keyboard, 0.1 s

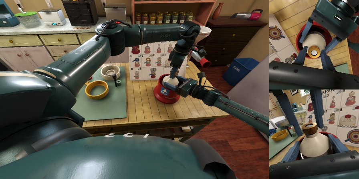R 212 399 430, -65 17 74, 75 0 66, 85. L 211 350 432, 0 100 -1, -51 -1 -86, 41. Base. Head 31 48. Camera 524, 0 74 67, 100 0 0

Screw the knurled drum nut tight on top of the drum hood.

R> x10 L> q12
